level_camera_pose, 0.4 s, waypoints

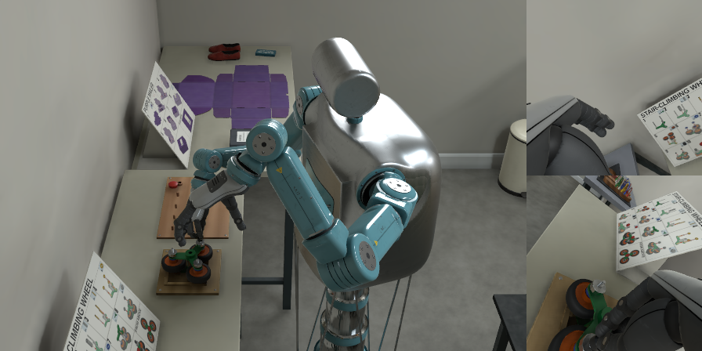R -186 1329 1583, 0 100 0, -39 0 -92, 0, tips 15 41 125, 24 50 126, 6 51 125. L -95 845 1016, 0 100 0, 96 0 29, 96, tips 15 12 123, 21 -106 124, 4 -106 125. Base. Camera 1437, 0 58 82, 100 0 0
R454832646500600500461500408000t500500500i500500500m500500500 L476711504500600500596500529096t500500500i500500500m500500500 B500500500

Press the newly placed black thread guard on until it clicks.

R454836646500600500461500408000t502524489i496486494m499489494
